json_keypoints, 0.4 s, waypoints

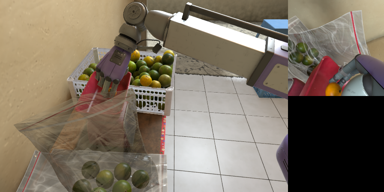R 177 713 238, 5 33 -94, -99 17 0, 27, tips 15 24 122, 24 66 123, 6 67 123, -8 29 69, -17 31 61. Camera -317 555 627, 78 9 -62, 12 -99 0
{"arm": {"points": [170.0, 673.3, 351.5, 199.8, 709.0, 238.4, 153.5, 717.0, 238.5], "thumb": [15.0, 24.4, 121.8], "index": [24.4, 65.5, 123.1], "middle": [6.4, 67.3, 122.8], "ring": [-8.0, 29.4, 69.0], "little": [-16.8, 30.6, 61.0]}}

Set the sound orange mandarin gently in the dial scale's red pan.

{"arm": {"points": [170.9, 687.9, 309.5, 193.6, 725.6, 196.8, 161.9, 731.1, 196.8], "thumb": [15.7, 31.8, 120.1], "index": [23.8, 61.7, 122.4], "middle": [6.3, 63.6, 121.3], "ring": [-8.2, 29.4, 67.2], "little": [-16.0, 30.8, 61.9]}}
